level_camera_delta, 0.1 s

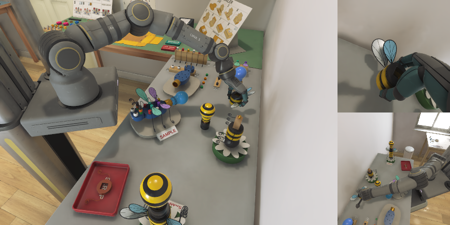R 275 527 614, 6 100 6, 67 0 -75, 45, tips 12 11 105, 20 68 105, 6 68 105. Base. Camera 594, -1 70 72, 100 2 0

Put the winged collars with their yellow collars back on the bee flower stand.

R492458478500493500485t501512499i499493500m500494499 B500500500
